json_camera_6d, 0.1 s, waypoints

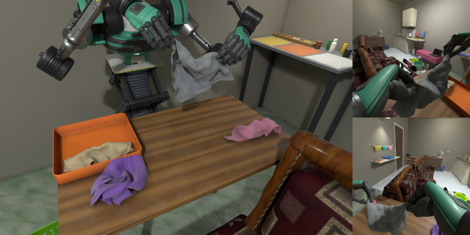R -20 -225 625, 58 61 54, 44 32 -84, 0, tips 13 40 125, 22 51 126, 3 50 126, -12 47 122, -27 49 109. L 148 -208 731, -69 70 20, -12 -38 92, 0, tips 15 -42 123, 21 -56 126, 4 -57 125, -13 -51 122, -28 -53 109. Base. Camera 541, 1 -83 -56
{"right": {"position": [-0.020, -0.225, 0.625], "rotation": [0.682, -0.727, 0.084, 0.442, 0.317, -0.839], "gripper": 0.000, "thumb": [0.013, 0.040, 0.125], "index": [0.022, 0.051, 0.126], "middle": [0.003, 0.050, 0.126], "ring": [-0.012, 0.047, 0.122], "little": [-0.027, 0.049, 0.109]}, "left": {"position": [0.148, -0.208, 0.731], "rotation": [-0.717, -0.607, -0.342, -0.116, -0.380, 0.918], "gripper": 0.000, "thumb": [0.015, -0.042, 0.123], "index": [0.021, -0.056, 0.126], "middle": [0.004, -0.057, 0.125], "ring": [-0.013, -0.051, 0.122], "little": [-0.028, -0.053, 0.109]}, "base": [0.000, 0.000, 0.000]}

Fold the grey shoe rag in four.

{"right": {"position": [-0.020, -0.224, 0.625], "rotation": [0.679, -0.729, 0.082, 0.444, 0.320, -0.837], "gripper": 0.000, "thumb": [0.016, 0.057, 0.120], "index": [0.020, 0.042, 0.122], "middle": [0.004, 0.046, 0.124], "ring": [-0.012, 0.047, 0.122], "little": [-0.027, 0.050, 0.109]}, "left": {"position": [0.148, -0.209, 0.731], "rotation": [-0.723, -0.603, -0.337, -0.108, -0.383, 0.917], "gripper": 0.007, "thumb": [0.015, -0.034, 0.125], "index": [0.021, -0.059, 0.126], "middle": [0.004, -0.060, 0.126], "ring": [-0.013, -0.060, 0.122], "little": [-0.027, -0.060, 0.109]}, "base": [0.000, 0.000, 0.000]}
